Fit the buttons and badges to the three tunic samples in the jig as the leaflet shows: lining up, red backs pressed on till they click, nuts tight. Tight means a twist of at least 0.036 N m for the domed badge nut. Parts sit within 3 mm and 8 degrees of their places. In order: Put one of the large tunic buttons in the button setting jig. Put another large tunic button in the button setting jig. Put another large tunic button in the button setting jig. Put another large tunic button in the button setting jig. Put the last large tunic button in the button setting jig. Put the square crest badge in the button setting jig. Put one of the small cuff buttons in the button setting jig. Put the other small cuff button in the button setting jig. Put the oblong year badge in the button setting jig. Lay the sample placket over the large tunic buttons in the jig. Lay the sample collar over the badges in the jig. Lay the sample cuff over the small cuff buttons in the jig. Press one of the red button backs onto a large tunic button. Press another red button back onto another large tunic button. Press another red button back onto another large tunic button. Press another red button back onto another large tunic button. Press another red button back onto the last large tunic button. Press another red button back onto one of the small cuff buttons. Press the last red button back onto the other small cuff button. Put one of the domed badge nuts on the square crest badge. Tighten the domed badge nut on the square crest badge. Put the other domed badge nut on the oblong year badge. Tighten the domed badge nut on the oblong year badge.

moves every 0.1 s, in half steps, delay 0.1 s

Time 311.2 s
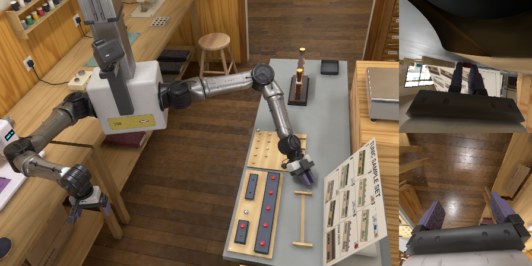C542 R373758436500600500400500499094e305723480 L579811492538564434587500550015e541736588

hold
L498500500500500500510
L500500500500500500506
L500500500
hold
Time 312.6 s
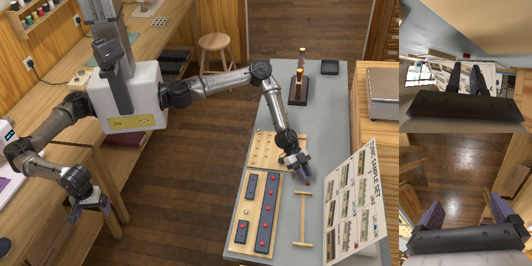C542 R373758436500600500400500499094e305722480 L575804498538564434587500550021e538733597

L497486505500482525500
L503496495503468540500
L504500491505456548500e508486467
L504500491506448553500e508500469
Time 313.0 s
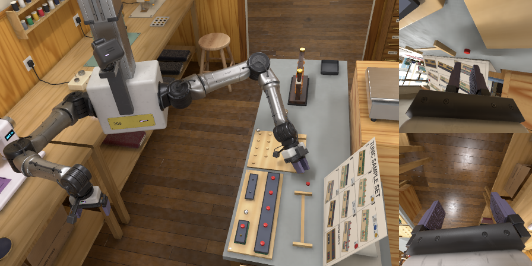C542 R373758436500600500400500499094e305722480 L574801501535572440577515562021e538727597

L504500491507444553500e508506469
L505500489510442552500e509512465
L507500489513438547500e510518461
L505500489514436543500
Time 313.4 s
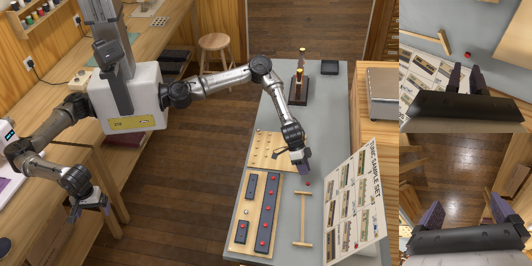C542 R373758436500600500400500499094e305723480 L575801499525587457535534587021e540728590

L505500489517434539500
L507500489520432536500
L507500489521432532500
L505500489522432528500
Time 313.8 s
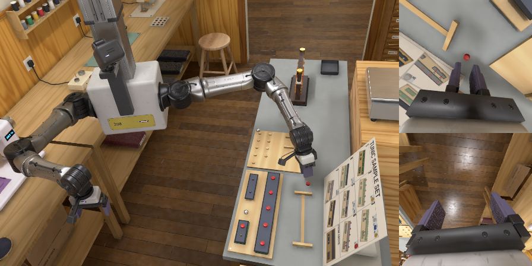C542 R373758436500600500400500499094e305723480 L576801497513597478479524595021e542732580

L504504491521438522500
L504506493519448515500
L503512497515466508500
L500518498507484504500
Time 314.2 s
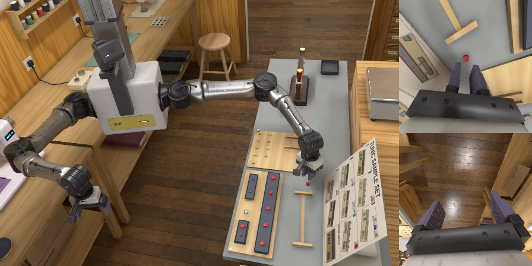C542 R373758436500600500400500499094e305723480 L577801495501600497435504576021e542736568

L500520500502494500500
L502520500500498500500
L500516500
L500512500
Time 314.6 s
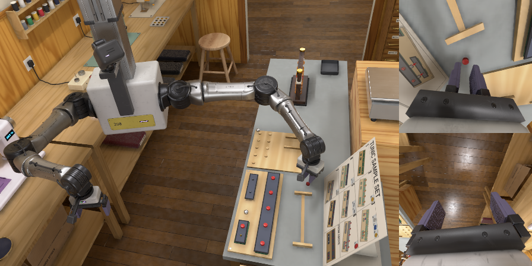C542 R373758436500600500400500499094e305723480 L577805495500600500429500571021e542738565

L500508500
L500506500
hold
L500500500
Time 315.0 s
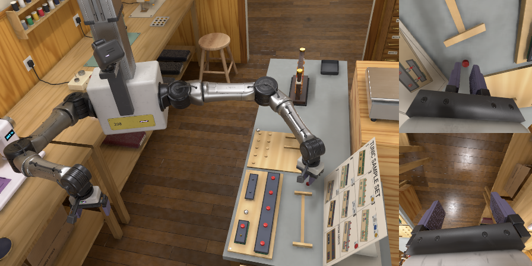C542 R373758436500600500400500499094e305723480 L577807495500600500430500571021e542738565

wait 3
L500502500
L500506500
L498516500
L498524500
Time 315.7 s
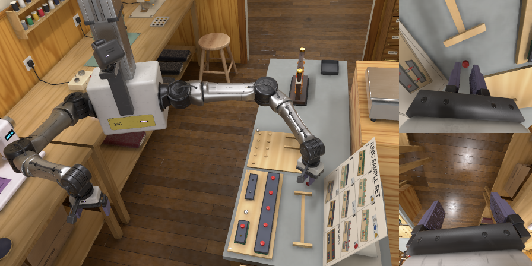C542 R373758436500600500400500499094e305723480 L577808495500600500430500571021e542739564

L500526500
L500520500
L500512500
L500508500
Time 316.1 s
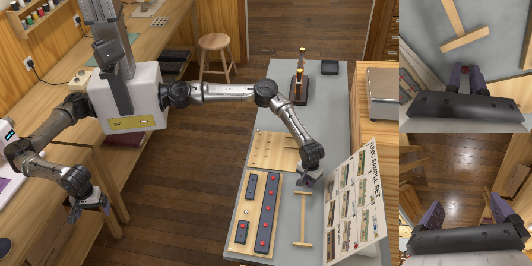C542 R373758436500600500400500499094e305723480 L577813494500600500430500571021e542740563

hold
hold
L500500500500500500487
hold
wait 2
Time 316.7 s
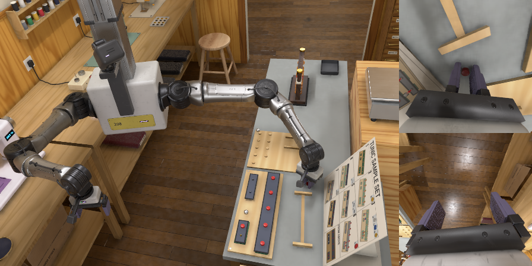C542 R373758436500600500400500499094e305723480 L577814494500600500430500571021e542740563

hold
hold
L500498500
L500488500
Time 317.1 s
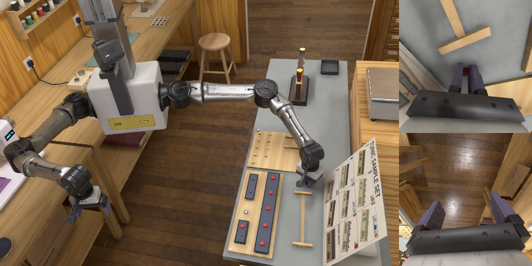C542 R373758436500600500400500499094e305723480 L577814494500600500430500571015e542740563

L500472500
L500448500
L500432498
L492444492
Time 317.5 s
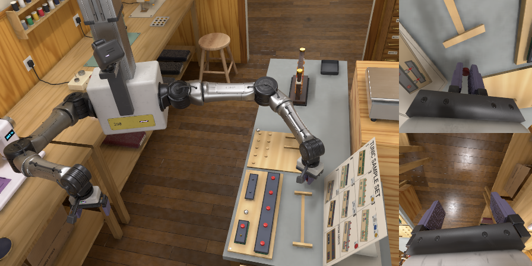C542 R373758436500600500400500499094e305723480 L577806495500600500430500571015e542738565

L476470480
L453488464
L432498448
L421500437
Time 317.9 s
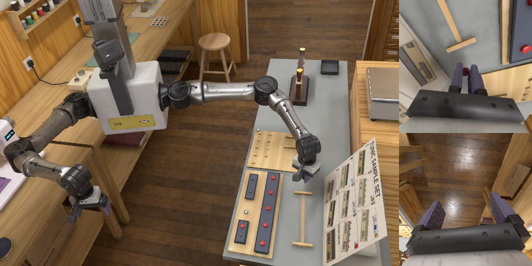C542 R373758436500600500400500499094e305723480 L570799489500600500430500571015e542738565

L416500432
L412500431
L410500430e491512444
L412500431e487512437
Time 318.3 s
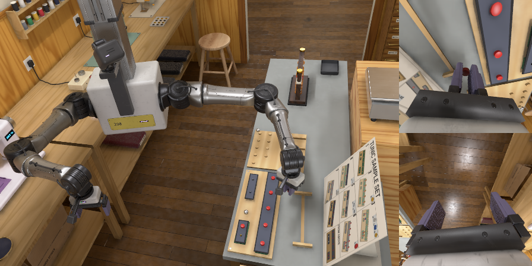C542 R373758436500600500400500499094e305723480 L551800474500600500430500571015e541741556

L412500429e483512434
L412502431
L412500431
L411500433
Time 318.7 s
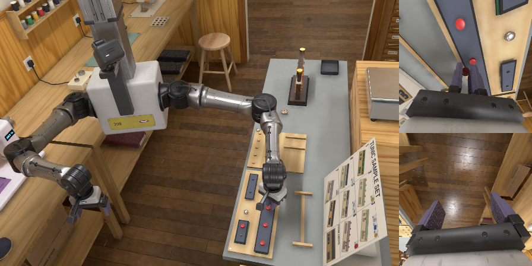C542 R373758436500600500400500499094e305723480 L532799459500600500430500571015e537744542

L414500431
L414500431
L415500434
L426500443
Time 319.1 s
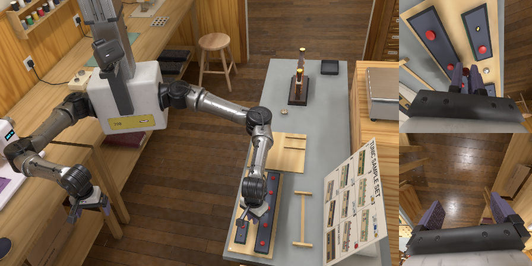C542 R373758436500600500400500499094e305723480 L513800444500600500430500571015e530747526

L442504453
L464508471
L482510487
L495512497
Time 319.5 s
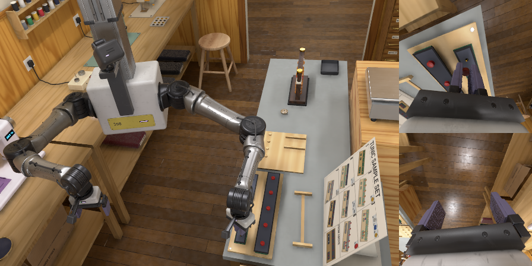C542 R373758436500600500400500499094e305723480 L502801435500600500430500571015e522750515

L500512500
L500510500
L500506500
L500504500e500494498
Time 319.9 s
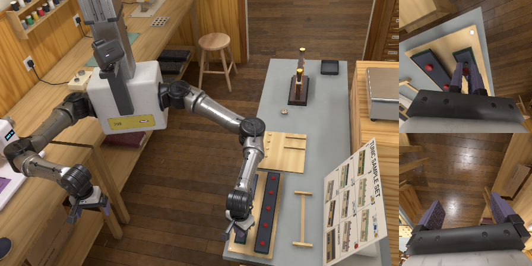C542 R373758436500600500400500499094e305723480 L501803435500600500430500571015e521751514

hold
hold
hold
hold
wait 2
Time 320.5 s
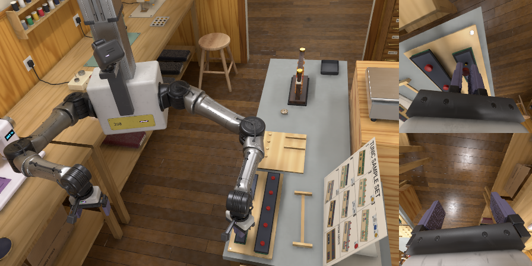C542 R373758436500600500400500499094e305723480 L501803435500600500430500571015e521750514

L498502500
L496504499
L498508500
L500512500
L500516500
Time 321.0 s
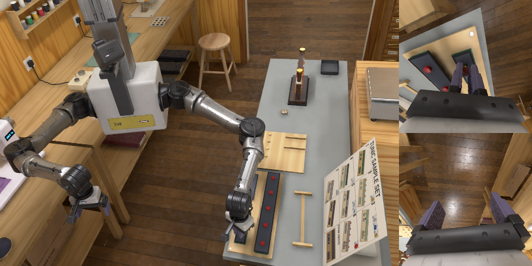C542 R373758436500600500400500499094e305723480 L501804435500600500430500571015e521750514

L500518500
L500516500
L500510500
L500506500
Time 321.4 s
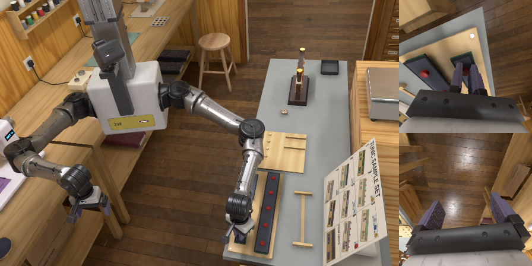C542 R373758436500600500400500499094e305723480 L501808435500600500430500571015e521752514

hold
hold
hold
L500504500
L500508500
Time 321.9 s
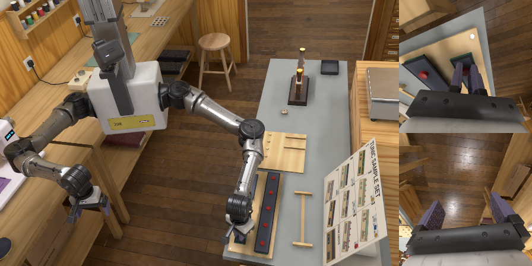C542 R373758436500600500400500499094e305723480 L501809435500600500430500571015e521752514

L500510500
L500512502
L500512502
L500514500
